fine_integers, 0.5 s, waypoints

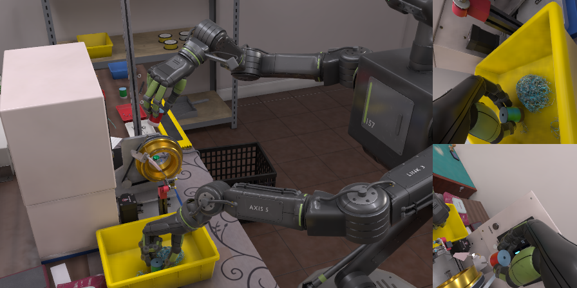R 617 -187 302, 40 -2 -92, 79 52 33, 22, tips 15 28 124, 24 63 125, 6 66 125, -10 43 56, -22 42 51. L 692 40 38, 35 25 -90, -61 79 -1, 22, tips 14 -27 125, 24 -64 125, 6 -65 126, -11 -43 56, -22 -42 51. Camera 826 804 811, -29 -81 -52, -94 34 0
61682,-18749,30175,13556,24018,2574,2194,1543,2759,12423,2376,6340,12513,617,6567,12476,-999,4333,5557,-2187,4164,5057,69248,3999,3794,-8832,25636,1824,2249,1411,-2675,12450,2356,-6353,12504,628,-6494,12564,-1058,-4298,5610,-2208,-4195,5079

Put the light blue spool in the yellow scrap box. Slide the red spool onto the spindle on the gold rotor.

61676,-18759,29775,13594,24060,2475,733,1643,4023,12121,2282,5765,12362,605,6074,12303,-997,4282,5564,-2142,4142,5087,69245,3988,3794,-8827,25641,1816,772,1441,-3051,12368,2342,-6201,12492,628,-6249,12466,-1035,-4283,5600,-2133,-4112,5128
